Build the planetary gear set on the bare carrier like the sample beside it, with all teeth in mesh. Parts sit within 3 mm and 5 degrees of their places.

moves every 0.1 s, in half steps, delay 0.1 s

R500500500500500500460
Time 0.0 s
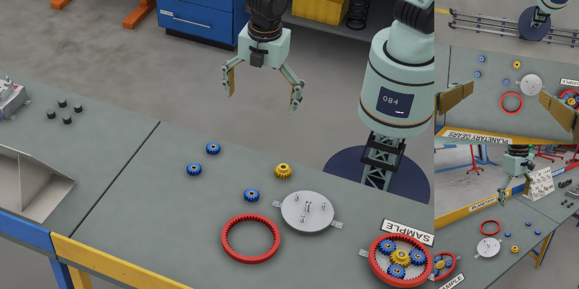C544 R531780580500600500591500459176e611648653

R504506501500500500460
R509518506500500500460
R521540512500500500460
R532562518500500500460
R539580522500500500460
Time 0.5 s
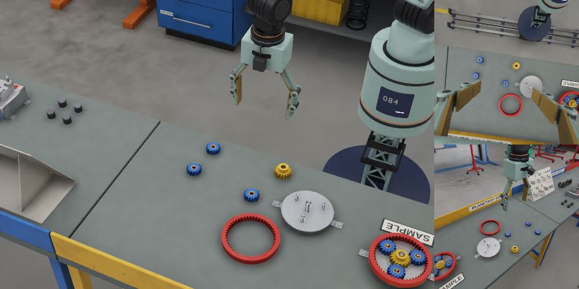C544 R535788582500600500591500459130e612648653

R544588525500500500460
R544592523500500500460
R542594524500500500467
R537598523
R537598523
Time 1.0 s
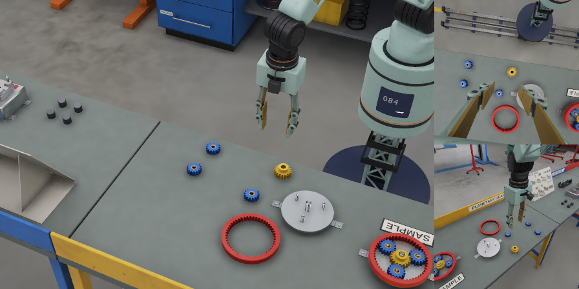C544 R547816589500600500591500459068e610650649

R533598520
R528594517
R521586512
R514572507
R507552505
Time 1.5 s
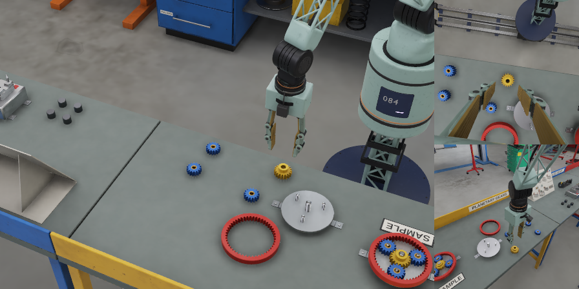C544 R553837593500600500591500459068e603658641

R502534502
R502516500
hold
R500500500
hold
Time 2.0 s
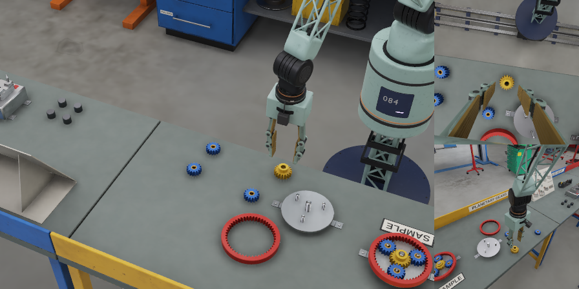C544 R553842593500600500591500459068e601660639

hold
R500506500
R500518500500498500500
R500540500500494500500
R500560502500488500500
R500566500500488500500
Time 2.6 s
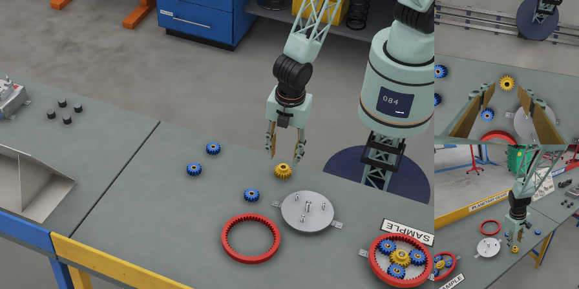C544 R553848593500600500593500462068e598665636

R502558500500490500500
R502542500
R496540503
R493534504501500504500
hold
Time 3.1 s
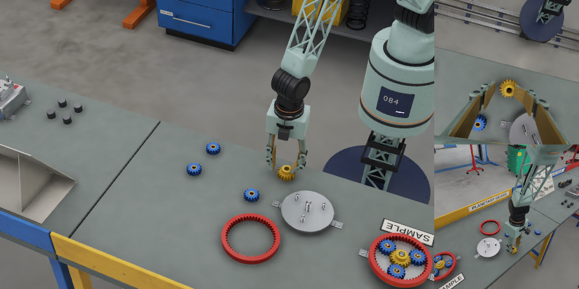C544 R554859592502600500595498468064e593671632

hold
R499506504500500502506
hold
hold
R496504503502500502490
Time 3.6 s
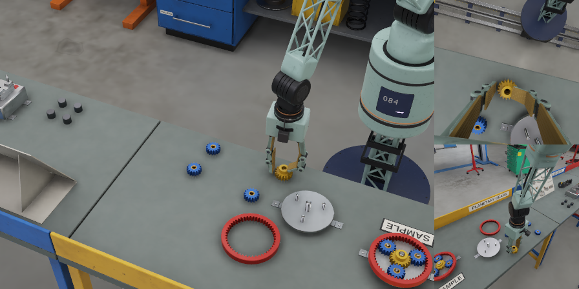C544 R554860593501600499595499468063e593671631

hold
R496504503500500502460
R500504502500500500490
R500504502500500500490
R502496500500500500490
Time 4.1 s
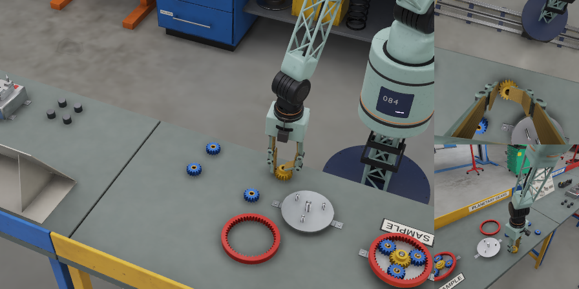C544 R553860593500600500595500468050e593671631

R502482500500500500460
R502452498500502500460
R504428491500504500460
R504442491500502500475
R501478496
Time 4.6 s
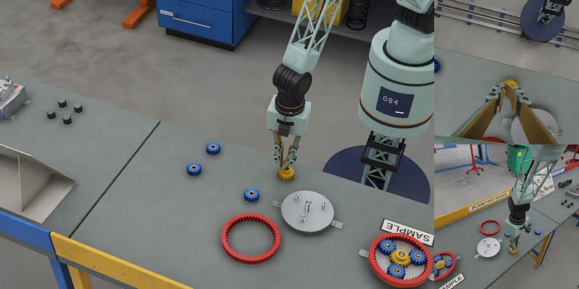C544 R554849592499600499594500467003e599664636

hold
hold
hold
hold
R505506497500496500540
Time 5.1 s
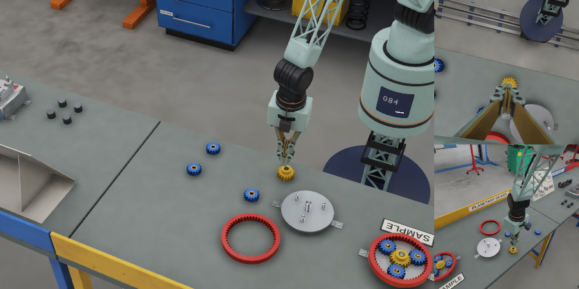C544 R554848592500600500594500467000e599664636

R511512496500492500540
R511516496500492500540
R506514499500494500540
R500508500500496500540
R500504500500498500540
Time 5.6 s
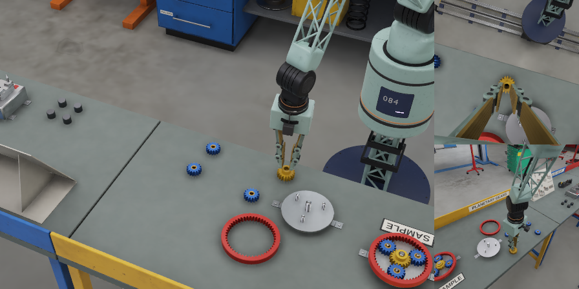C544 R556851591500600500596500473036e599665634

hold
hold
R498510500
R500522500
R500536500
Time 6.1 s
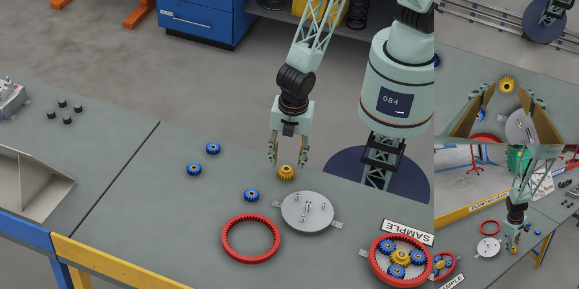C544 R556854591500600500596500473069e597667633

R500538500
R500532500
R500522500
hold
hold
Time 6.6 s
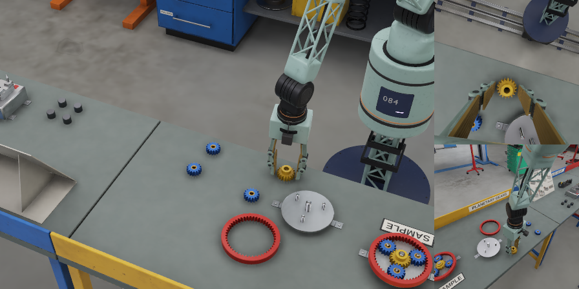C544 R556861591500600500596500473069e594671629

R500500500
hold
R500500500500502500460
R500500500500502500460
R500500500500500500460
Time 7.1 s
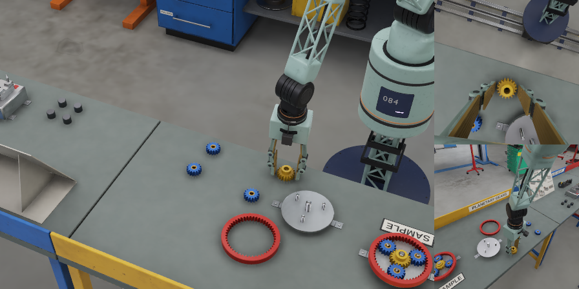C544 R556861591500600500596500472058e594671629

R500500500500500500460
R500500500500500500490
R500500500500500500490
R500498500500500500490
R500488500
R500470498
R501438494500502500500
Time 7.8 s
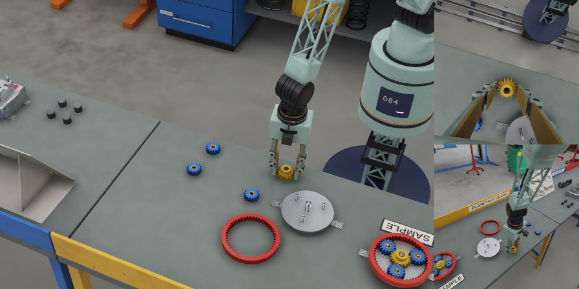C544 R556859591500600500596500472057e596670631

R505414485500504500500
R515418456500506500500
R524438428502510500500
R529468404502512500500
R532488397500512500500
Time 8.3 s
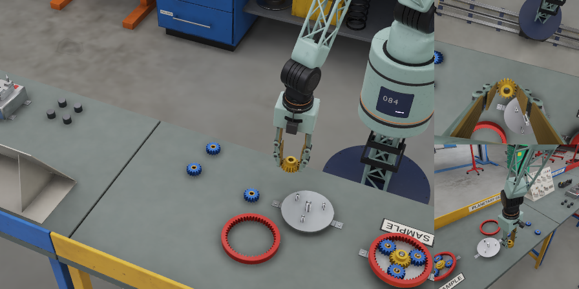C544 R560841577500600502594501465057e607663630

R533500395496510501500
R532500401496510499500
R527502417496508499500
R521504432496506499500
R513506456
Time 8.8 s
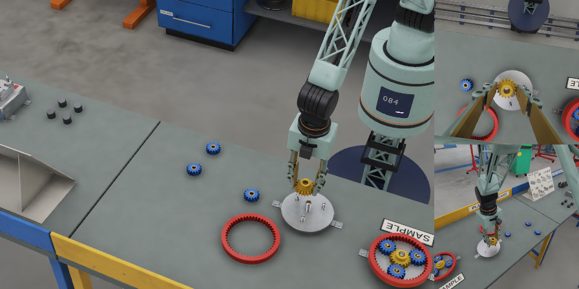C544 R567841554500600502591501458057e612670617

R507508476
R502504491
R502500498
hold
hold
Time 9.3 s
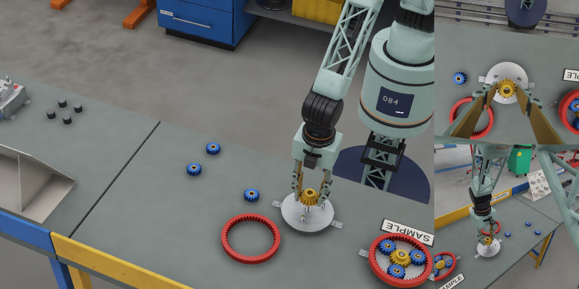C544 R569843549500600500590500457057e613671615

R500504500
R500508498
R500512498
R500512500
R500516500
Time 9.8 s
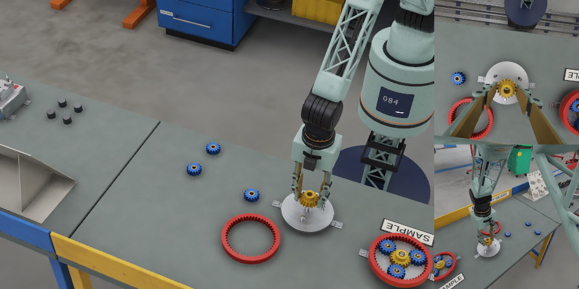C544 R569845549500600500590500457057e612672614

R500520500
R500526500
R500528500
R500524500
R500522500
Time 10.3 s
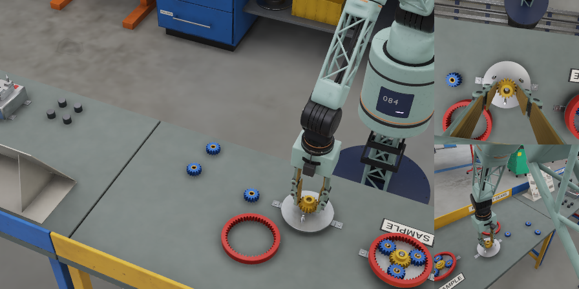C544 R569852549500600500590500457057e610676611

R500516500
R500510500
hold
hold
R500502500500500500511
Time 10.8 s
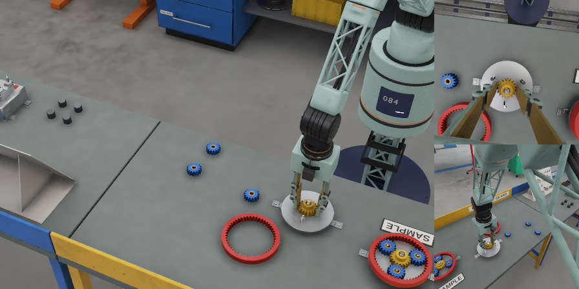C544 R569855549500600500590500457057e609678610

hold
hold
hold
hold
hold
R500496500
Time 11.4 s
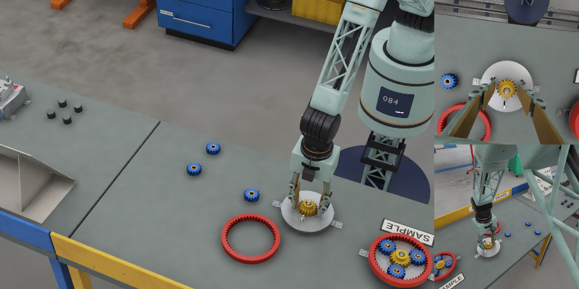C544 R569855549500600500590500457069e609678610

R500484500
R498468500
R485444505
R466430515500498500500
R437446530
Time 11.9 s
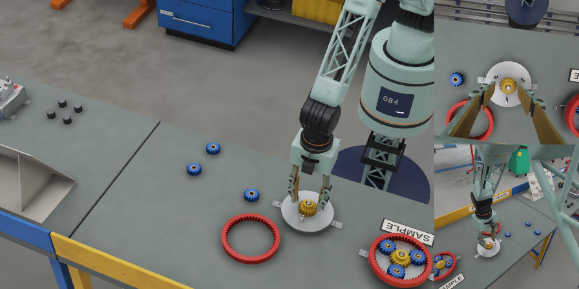C544 R565844551500600500591500458069e610672616

R408476540500498500500
R393500545
R393504547502498500500
R397514546500496500500
R402528541
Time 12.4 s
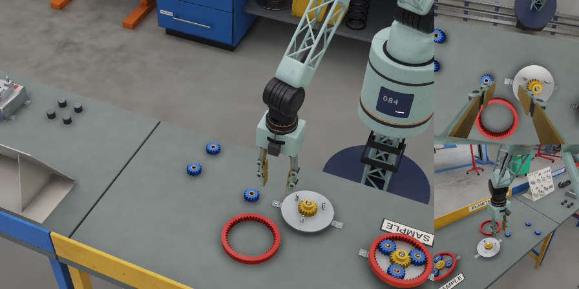C544 R537843563502600499592498460069e595675624

R422540535
R448548523
R472542512
R491528504
R500514500501498504500
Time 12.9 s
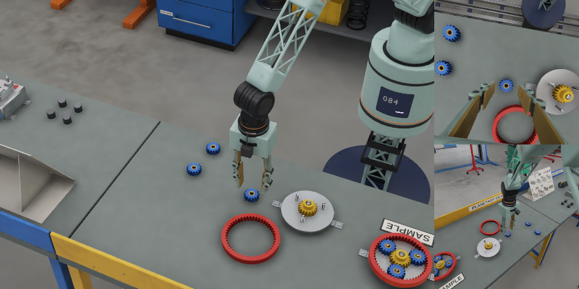C544 R527852568501600499592499460069e585683625

hold
R500502500
hold
R500502500500500500492
R500510500
R500520500
